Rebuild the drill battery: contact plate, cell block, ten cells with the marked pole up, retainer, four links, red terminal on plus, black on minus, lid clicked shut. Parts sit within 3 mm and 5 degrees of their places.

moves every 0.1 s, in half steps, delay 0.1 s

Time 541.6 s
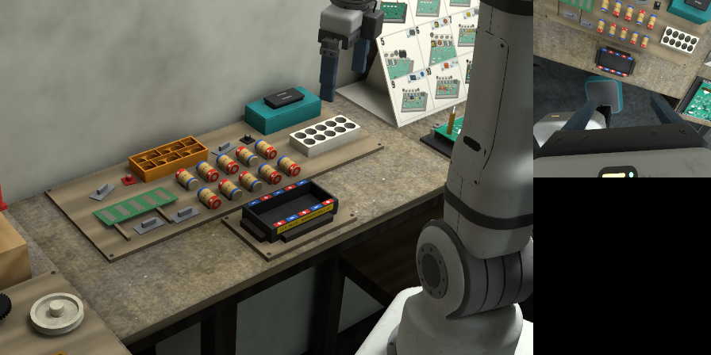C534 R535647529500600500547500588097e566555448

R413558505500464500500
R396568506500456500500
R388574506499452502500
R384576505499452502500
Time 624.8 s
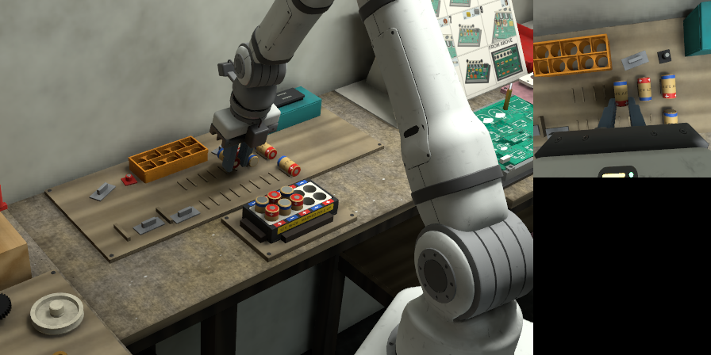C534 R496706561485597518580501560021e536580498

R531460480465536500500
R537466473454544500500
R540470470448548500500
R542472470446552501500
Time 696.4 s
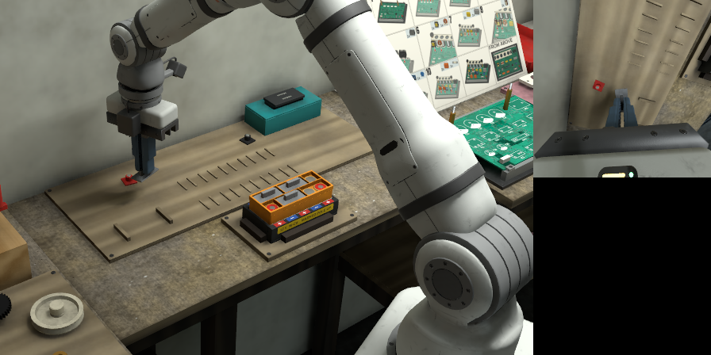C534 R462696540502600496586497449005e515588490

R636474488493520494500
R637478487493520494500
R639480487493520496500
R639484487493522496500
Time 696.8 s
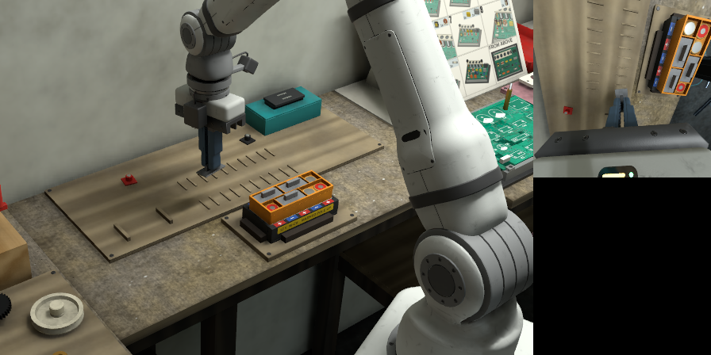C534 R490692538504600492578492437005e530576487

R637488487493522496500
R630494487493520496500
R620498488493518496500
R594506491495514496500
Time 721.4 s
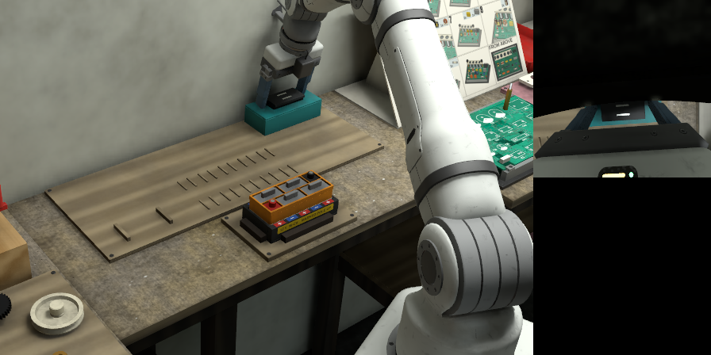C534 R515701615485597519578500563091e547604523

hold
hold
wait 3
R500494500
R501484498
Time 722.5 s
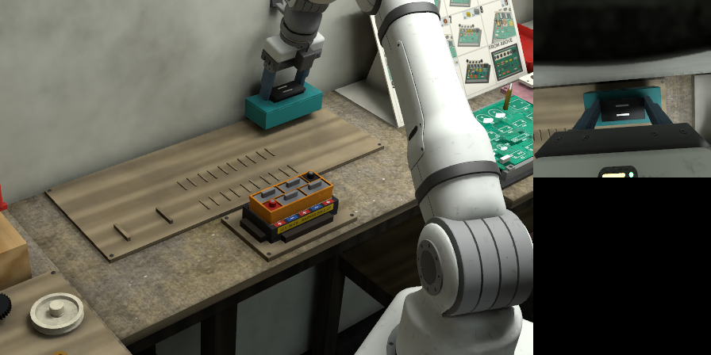C534 R515694611485597519578500563076e548600520

R502452399
R503460380
R503468372
R504472368498502499500
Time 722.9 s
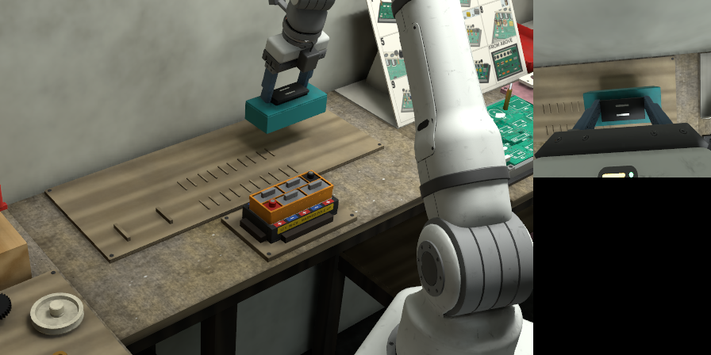C534 R516685589485597519578500563076e549582506

R504476368
R504480368
R504486368
R504492368
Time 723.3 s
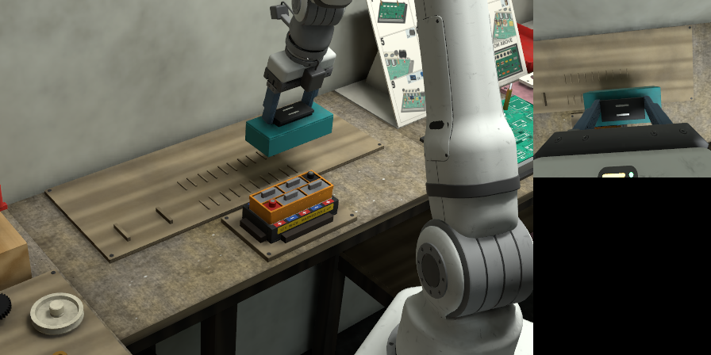C534 R517681562485597519578500562076e552568486

R504500376
R504506391
R502514418
R501518444498498499500
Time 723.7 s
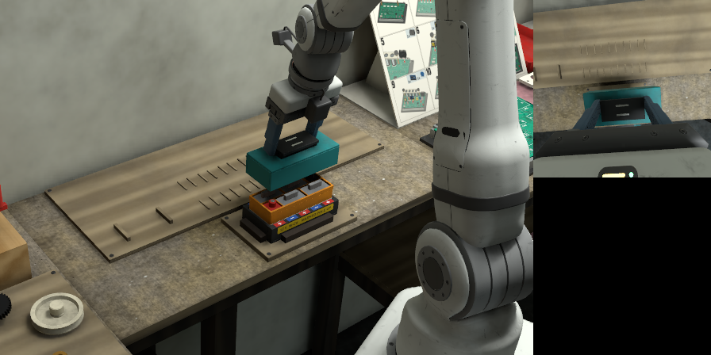C534 R518681538485597519578500562076e556560469

R502518471
R501514488
hold
R500502500
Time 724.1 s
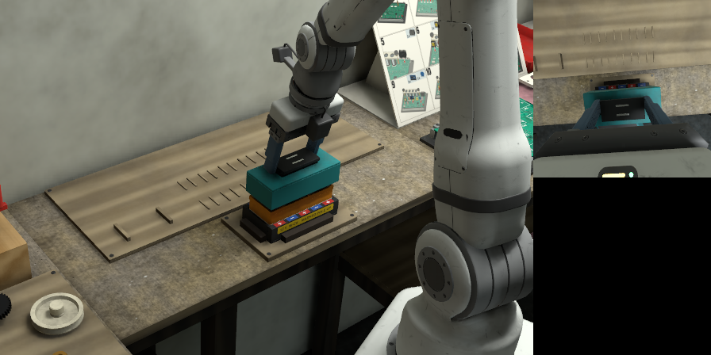C534 R518685532485597519578500563076e556559466

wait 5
R500502500
R500506500501502502500
R500508500
R500510500
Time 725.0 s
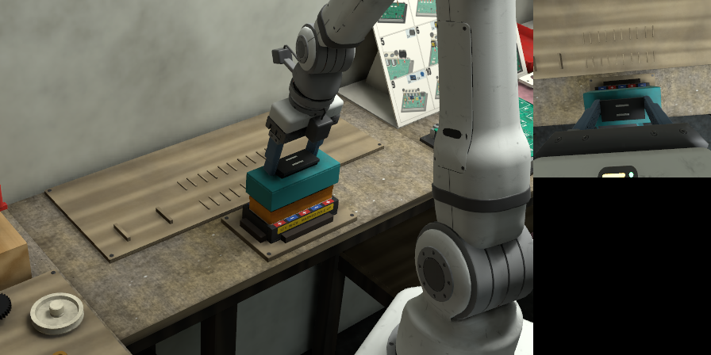C534 R518685532485597519578500563076e556559467

R500510500
R500510500
R500510500
R500510500
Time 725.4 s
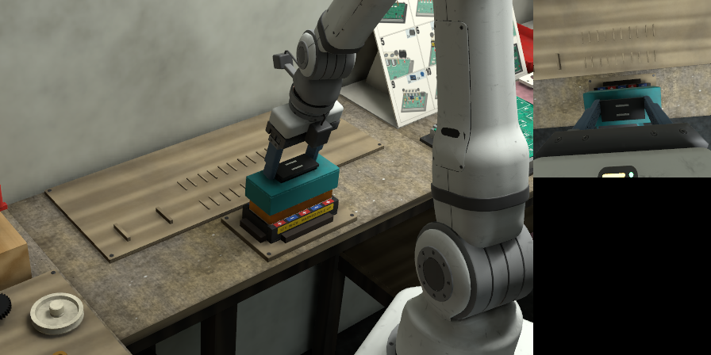C534 R518687532484597519578500562076e555560468

R500510500
R500510500
R500510500
R500510500
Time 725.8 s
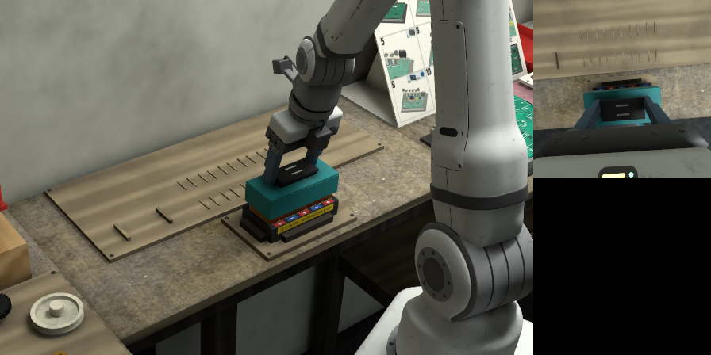C534 R518690532484597519578500562076e554560470

R500510500
R500510500
R500510500
R500508500
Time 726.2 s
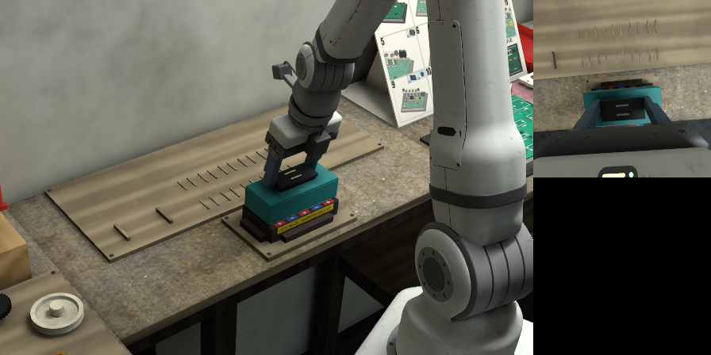C534 R518692532484597519578500562076e553561472

R500508500
R500510500
R500512500
hold
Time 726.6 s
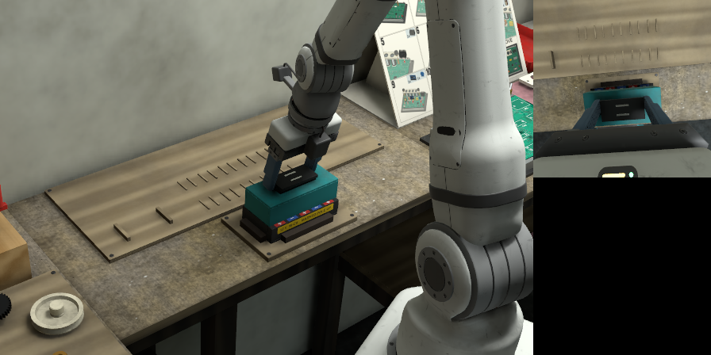C534 R518693532484597519578500562076e553561472

hold
R500506500
R500502500
R500498500
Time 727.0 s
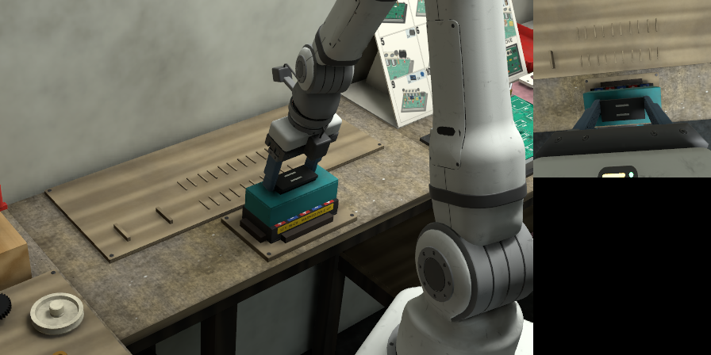C534 R518693532484597519578500562076e553561472

R500494500
hold
hold
R500498500
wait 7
R500500500500500500516
hold
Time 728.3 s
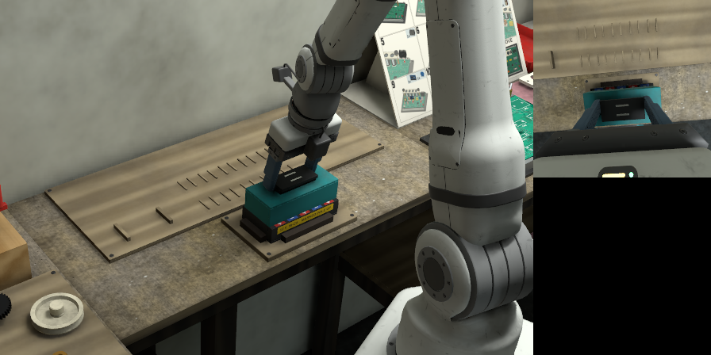C534 R518693532484597519578500562076e553561472

hold
hold
hold
R500494500
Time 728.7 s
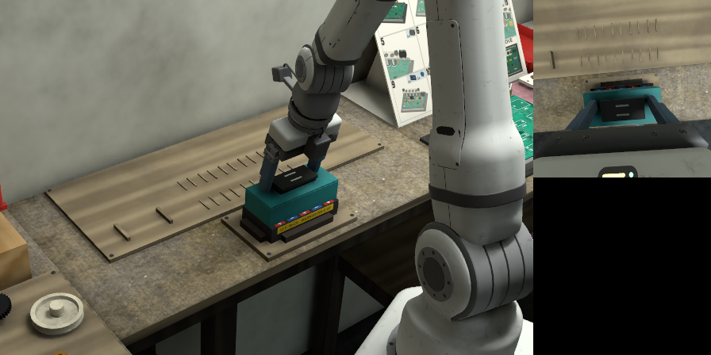C534 R518693532484597519578500562092e553561472

R501484498
R503468497
R506452493500500500518
R509434490
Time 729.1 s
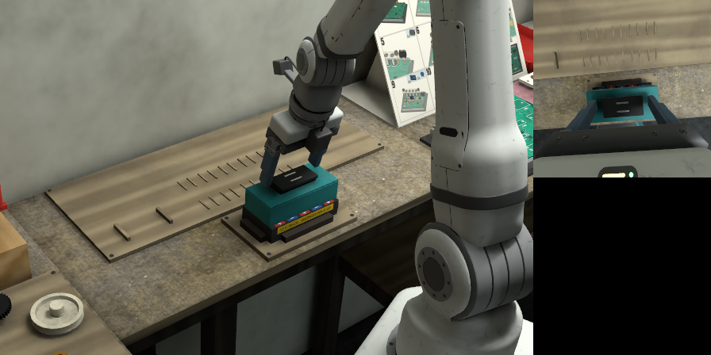C534 R519688532484597519578500562092e554560469

R513420485
R516416482
R516422480
R516440482
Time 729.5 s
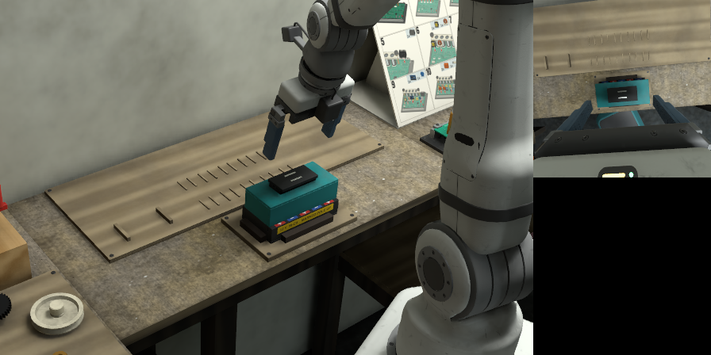C534 R521672529484597520578500562110e561556456

R510458486
R506478493
hold
hold
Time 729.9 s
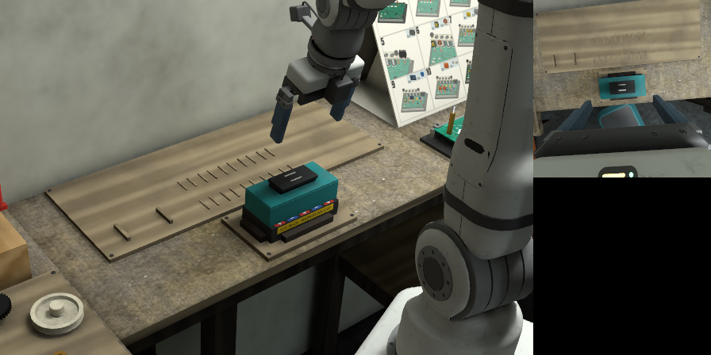C534 R523665526484597520578500562110e566555447

hold
hold
hold
hold
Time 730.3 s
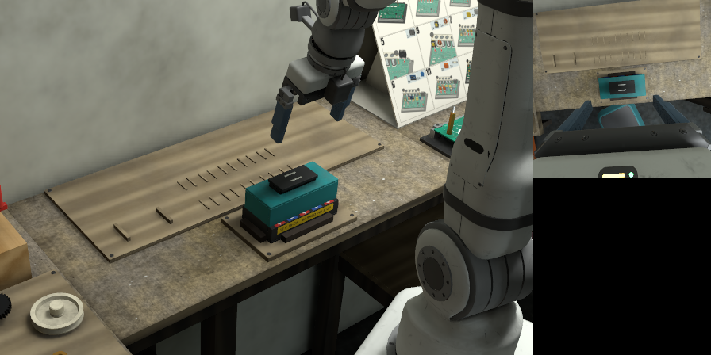C534 R523665526484597519578500562110e566555447

hold
hold
hold
hold
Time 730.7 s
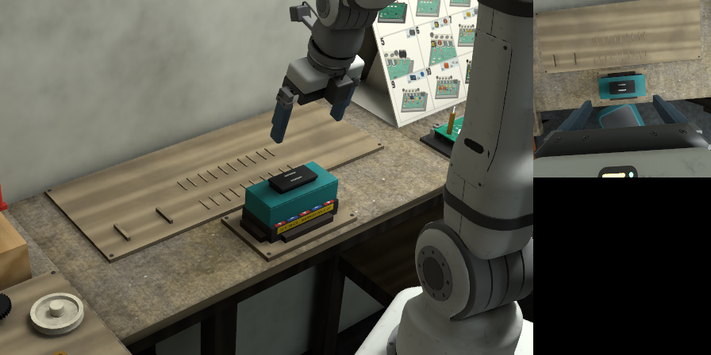C534 R523665526484597519578500562110e566555447

done
